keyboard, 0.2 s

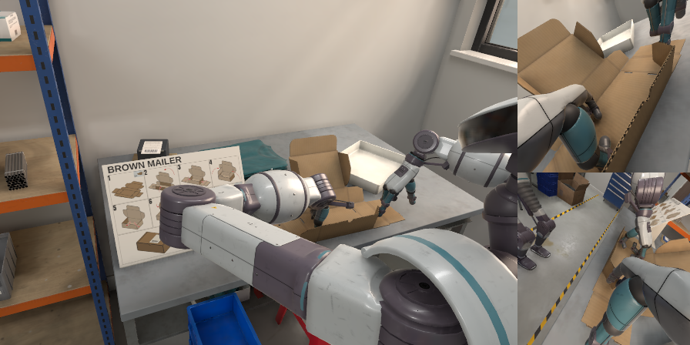R 540 744 1076, 16 99 6, -92 17 -36, 85, tips 22 -14 152, 22 128 153, 9 55 93. L 251 798 1014, 1 100 2, -15 2 -99, 24, tips 24 -27 133, 25 -90 135, 9 -54 92. Base. Camera 800, 3 51 86, 100 -6 0

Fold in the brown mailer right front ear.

R> a16 f1 w4 index 0 1 -1 L> z3
